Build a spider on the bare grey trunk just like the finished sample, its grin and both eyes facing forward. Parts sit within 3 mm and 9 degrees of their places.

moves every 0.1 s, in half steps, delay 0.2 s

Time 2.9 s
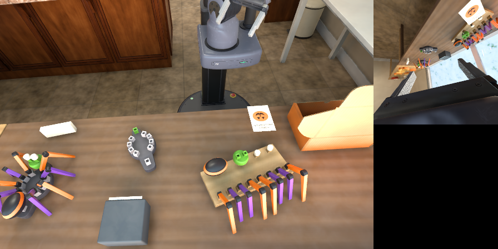C554 R530595413450563441579506439110e509521504

hold
B503497500
B512488500
B523477500
B533468501
B537464501
R499500498 B538463501
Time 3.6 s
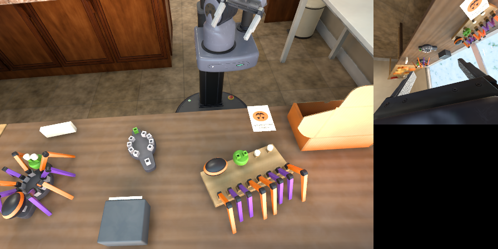C554 R523595406450563441579506439110e504521499

B535466500
B528473500
B517483500
hold
hold
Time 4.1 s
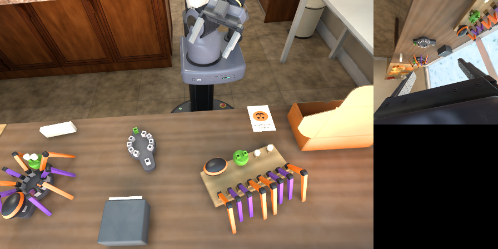C554 R506596386450563441579506439110e487521479

hold
hold
hold
R502502495502500499460
R507504488503502496460
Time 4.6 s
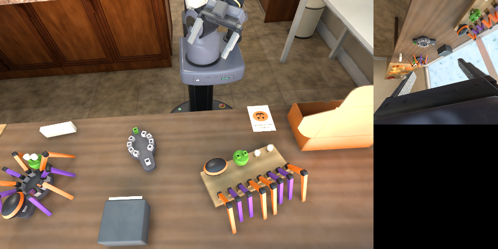C554 R506595386450563441579506439110e485521478

R516508474506506490461
R526514461509508487500
R532524442512510483500
R534530428512514479500
R533536417510516475500
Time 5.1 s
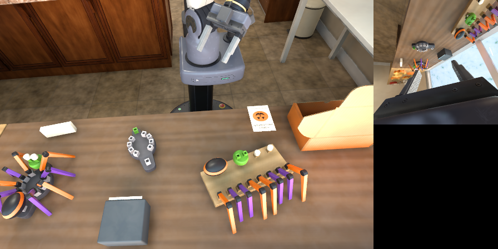C554 R512599378453572448576503435071e496517469

R528540411508516474500
R519546406506516475500
R511550404505518473500
R502554399502518472500
R494556396499518474500
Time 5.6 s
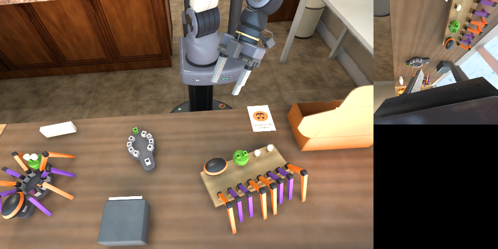C554 R519611353464585461564492424068e511517442

R484560392497520475500
R476562399497520475500
R471558412496518478500
R471546430495514485500
R477530453495510489500
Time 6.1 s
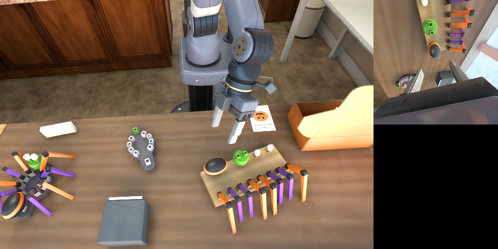C554 R515626328477591466547480414068e514523419

R486516476497506493500
R494504492
hold
R499498503
hold
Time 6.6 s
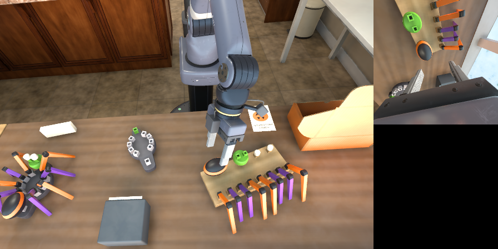C554 R511632318481592465540474412068e513529407

hold
hold
hold
R499498503
R500498504
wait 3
R499510503
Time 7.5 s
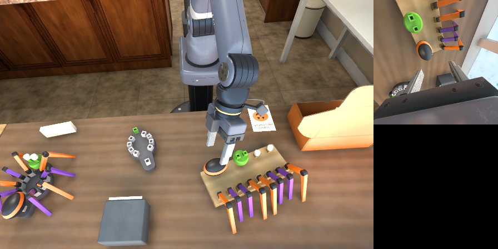C554 R511632319481592465540474412068e513528408

R499524503
R499538503
R497544504
R498546505
R500540504
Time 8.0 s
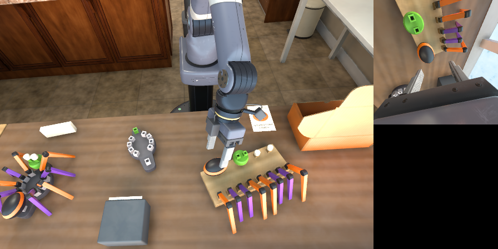C554 R511639319481592465540474412068e513531404

R499526503
R498512501
hold
R499500503
hold
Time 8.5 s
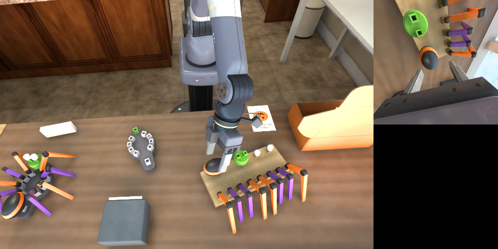C554 R511646319481592465540474412068e513533401

hold
R499508503500502500500
R499522503
R501536502
R500542500
R498542501
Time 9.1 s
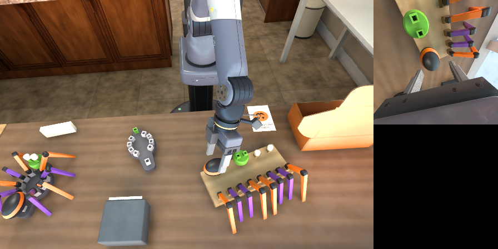C554 R511648320481592465539474412068e514534399

R499538503
R499526503
R499518503500500500460
R498506501500500500460
R500500500500500500460
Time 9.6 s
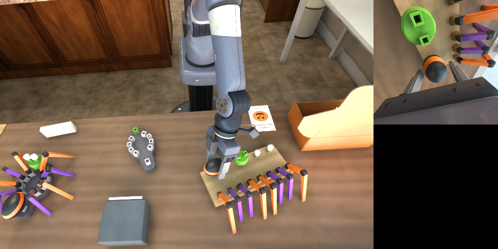C554 R511659320481592465539475412068e515540393

R500498500498500501460
R499500503498500501490
R499500503500500500490
R498500501500500500490
hold
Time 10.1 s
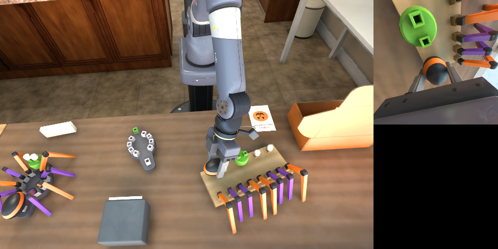C554 R511660320481591465539474412051e515540393

hold
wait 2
R499478503
R498460501
R492458502500506500500
R478468506500514500500
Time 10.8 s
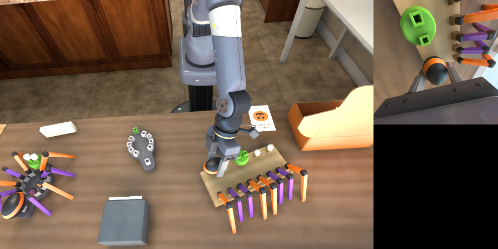C554 R511657320481591465539474412051e515539394

R456476510500532500500
R430484516500550500500
R407492518500568500500
R391496523500580500500
R383500525500586500500
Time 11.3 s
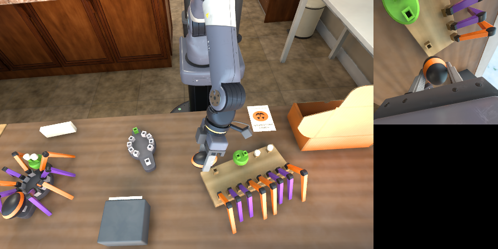C554 R499650322472592472512474404051e512536397

R383502525501586502500
R383504525501588502500
R392506525501584502500
R404506522501572502500
R422506518500558500500
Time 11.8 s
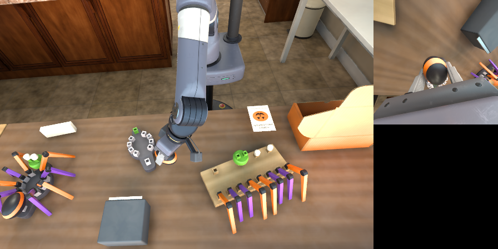C554 R465651329460592505433474430051e497542390

R447506514500540500500
R473506509500522500500
R490504503
R496502502498502501500
hold
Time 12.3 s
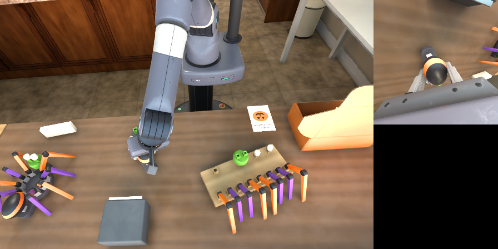C554 R453653332464592517414475455051e490548387

R501500502
hold
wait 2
R500502500500498500500
R499508498499498498500
R500510500
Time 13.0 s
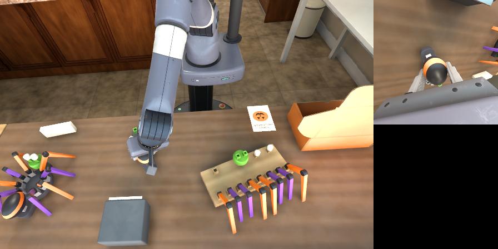C554 R453654332464592517414474455051e490548387

R501510502
R501512502
R501514502
R501516502
R501514502
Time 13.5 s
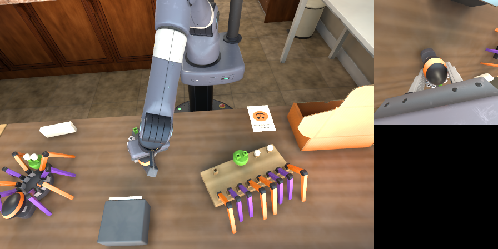C554 R453658331464592516414475455051e489550385

R501510502
R501508502
hold
hold
R501504502502500499512
hold
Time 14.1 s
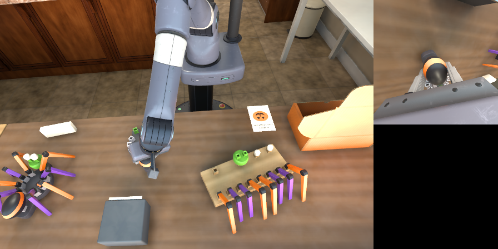C554 R453660331464592516415474455051e489551384

hold
R498500501
hold
hold
hold
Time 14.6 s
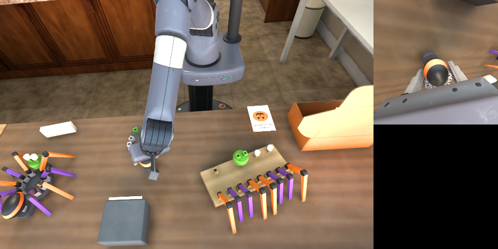C554 R453661331464592517414475455063e489551384

R501482502
R501466502
R501458502
R501458502497500499500
R505464502493504499500
R512472503488512499500
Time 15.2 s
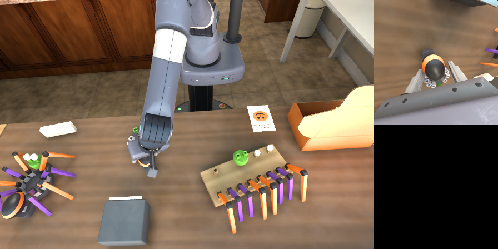C554 R453654331464592517414475455063e490547387

R527482500476526496500
R544486499463540493500
R560490500453556489500
R571494499447568483500
R575498499448574476500
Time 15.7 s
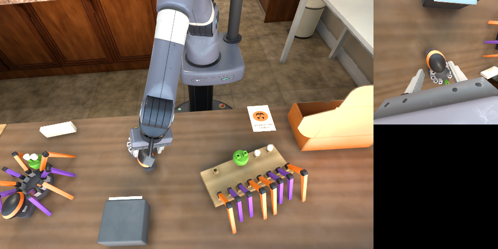C554 R459649331469595506407471476063e492541393

R575498499453574472500
R577498498460574468500
R577498498465574464500
R579498498470576461500
R575498499476576459500
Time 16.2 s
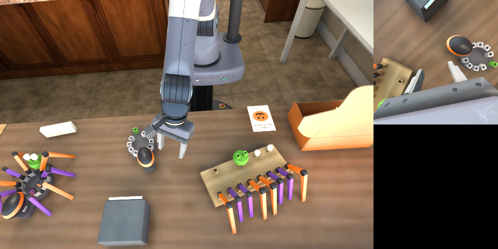C554 R481648330486596476416501554063e499531404

R576498497482576458500
R577498498487574455500
R577498498493572454500
R575498499500574453500
R576496497504574454500
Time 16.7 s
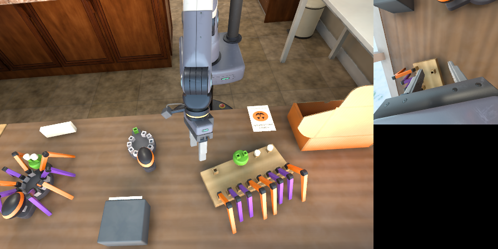C554 R502648329501593463478537591063e505529406

R576498497509572454500
R574500497514570455500
R572504498518568458500
R564508500521560465500
R551508500520548473500
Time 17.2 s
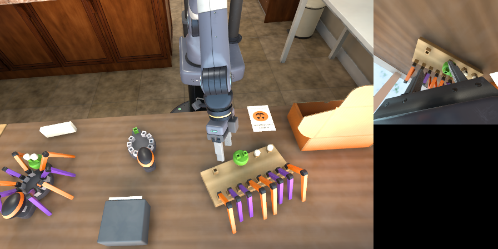C554 R521648328514592464548526584063e509530405

R533508500514532482500
R518508500508518489500
R506506499504508494500
hold
hold
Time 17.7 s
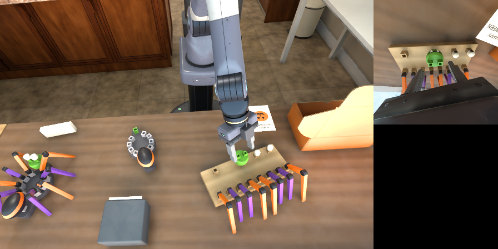C554 R533650328522593471580500560063e513533401

hold
R499508503498500501500
R500518504498502501500
R502528504
R501532502
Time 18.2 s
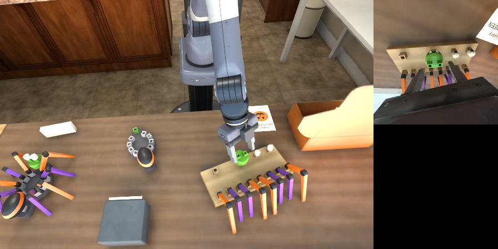C554 R533653328521593470581500559063e513534400

R498534501
R498530501
R499522503
R499512503500500500460
R498506501500500500460
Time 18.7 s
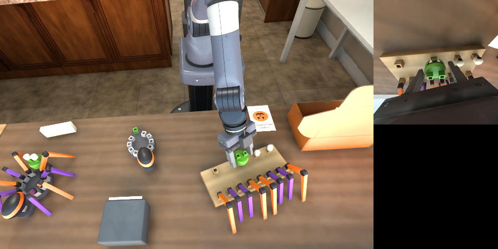C554 R533660328521593470581500559063e514537395

R498502501500500500460
R499498503500500500460
R499498503500500500490
R498498501500500500490
R498498501500500500490
hold
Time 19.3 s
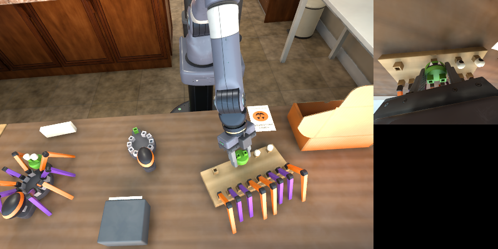C554 R533662328521593471581500559048e514538394

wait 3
R499478503
R499460503
R491458504
R479468508
R457476516500498500500
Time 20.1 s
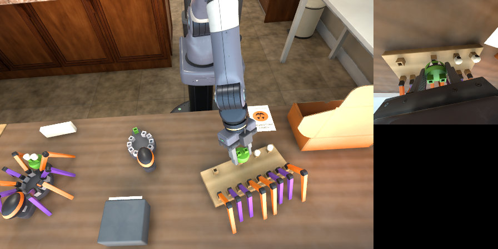C554 R533656328521593470581500559048e513535398

R433484526
R410490534
R395494540500498500500
R386498544
R386500544500498500500
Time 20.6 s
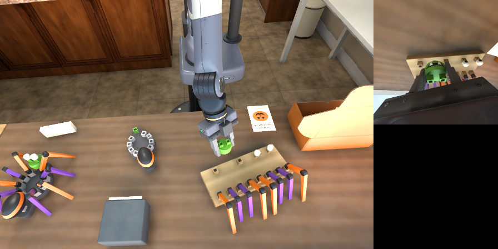C554 R513652335522593471580500560048e503530404

R384502545501496502500
R386504544
R384506545
R384506545500498500500
R385506542
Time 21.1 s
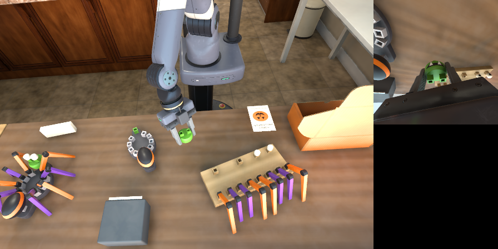C554 R485652346522593471578500562048e491529409

R385506542501498502500
R389506542501496502500
R391506541
R404506535
R423506528500498500500
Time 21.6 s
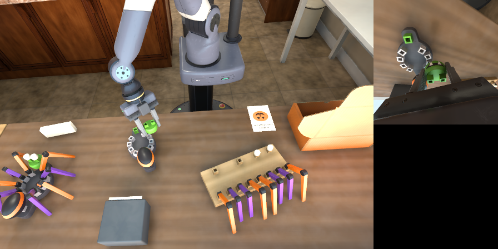C554 R454654358523593472577500564048e475532413

R450506520
R472504511
R489504505501500502500
hold
R502500499
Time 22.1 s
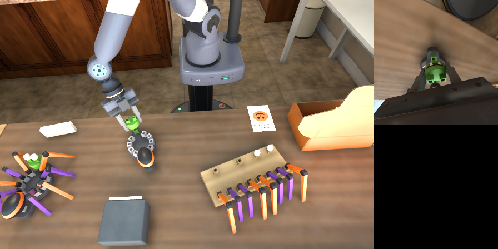C554 R439656363524593472576500565048e464535416

R502500499
hold
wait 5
R503498501
hold
hold
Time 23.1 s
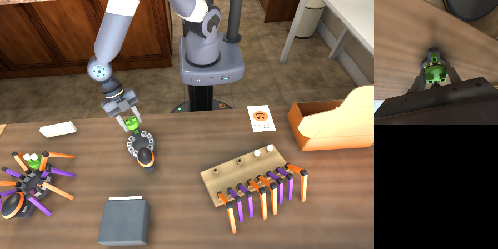C554 R439656363523593472576500565048e464536415

R500500500
hold
R501502502500502500500
R499504503503504501500
R499506503
R501510502
R501512502
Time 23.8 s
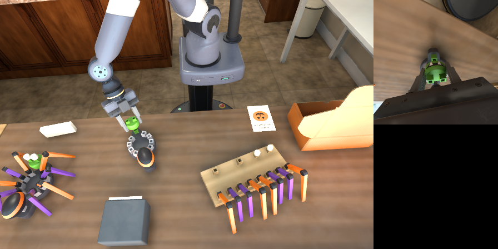C554 R439657363523594473577500564048e464536415

R500514500
R500516500
R501514502
R501510502
R501508502
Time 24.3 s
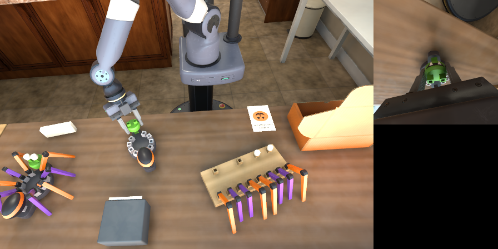C554 R439661363523594473577500564048e463538413

hold
hold
R500504500500500500510
hold
hold
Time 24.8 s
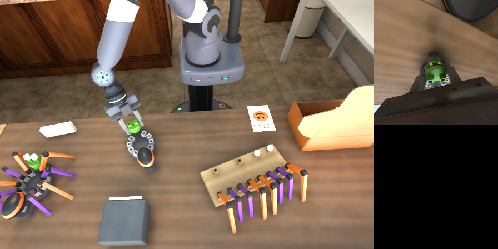C554 R439662363523593473577500564054e462539413

R501498502
hold
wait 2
R500482500
R502466499
R507454497497494504500
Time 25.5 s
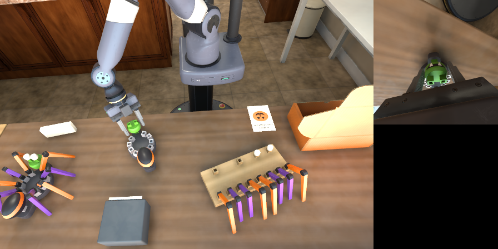C554 R439662363523594473577500564058e462539413

R520452490495486509500
R541458478491472518500
R564466462487456528463
R584476448484440536500
R600482441482428542500
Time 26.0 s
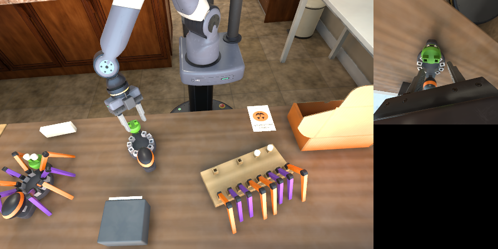C554 R445651359518594471566511575058e470532417

R607486437484424545500
R608488434488422544500
R609490432491420542500
R608494434494420538500
R610494434498418537500
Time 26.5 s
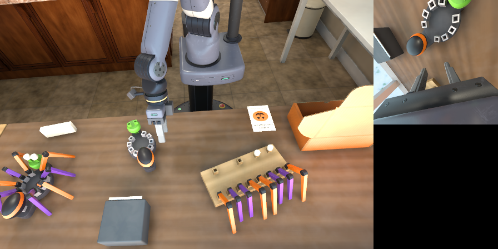C554 R475647341500594465487535593036e492527413

R606496435499420534500
R607496433500420531500
R610496434500418529500
R609496432501418526500
R608496434501418524500
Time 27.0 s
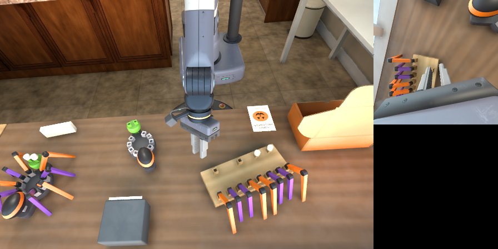C554 R505646322498593463418520553021e506531404

R606496435501418520500
R603496437499418516500
R588496447499430512500
R572496456499442507500
R548496470497460504500
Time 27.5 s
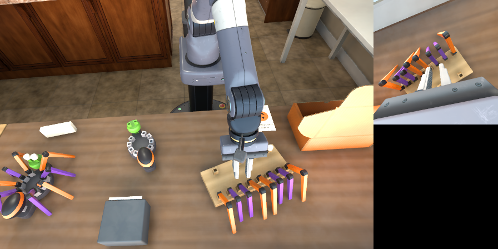C554 R531645307507593465401503489021e515538395

R526496485498478501500
R509496496
R500498500500498500500
R498498501
hold
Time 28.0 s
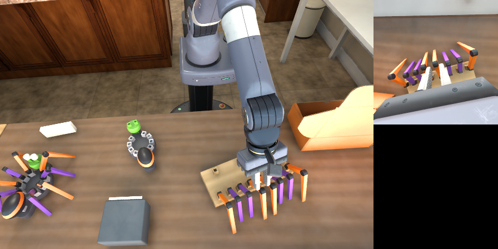C554 R540645301513594467407500464021e519543390

hold
hold
hold
R495496504
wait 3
R498506501499498498500
R499516503497496499500
R499526503
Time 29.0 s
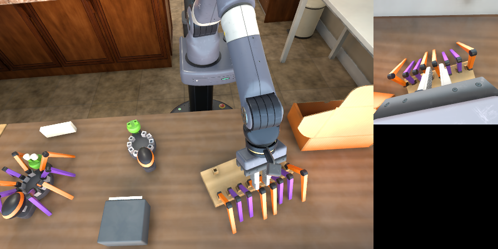C554 R540644301513594467407500464021e519543390

R499532503
R499532503
R498526501
R498520501
R499512503500500500479
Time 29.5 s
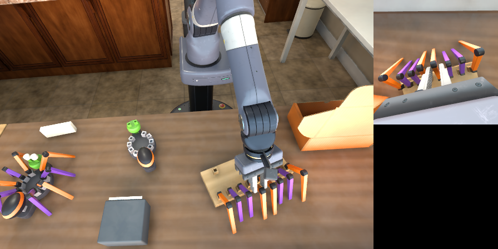C554 R540651301514593466407500462021e519546387

R499504503
hold
hold
hold
hold
